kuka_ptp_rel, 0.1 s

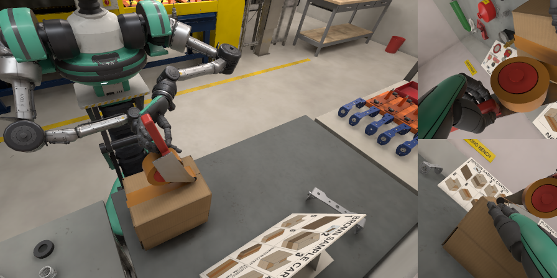R joints 48 20 -99 112 -23 -83 91, 373 86 124, 48 10 -87, 84 21 49, 31, tips 55 104 74, 27 145 95, 4 154 100, -18 147 95, -40 123 84. L joints 63 53 -69 130 24 -45 -35, 499 44 366, 97 4 -24, 1 98 21, 16, tips 14 -35 124, 21 -66 124, 4 -67 125, -12 -68 121, -28 -69 110. Torso joints 410. Base. Camera 895 -70 796, -60 39 -70, 49 87 7

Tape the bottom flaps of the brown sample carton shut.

R: GRIP(16.1)
R: SET_middle({middle_x 0.4, middle_y -1.0, middle_z 0.8})
L: PTP_REL {A1 0.04, A2 0.00, A3 0.00, A4 -0.06, A5 0.09, A6 0.04, A7 -0.06}
L: GRIP(1.0)
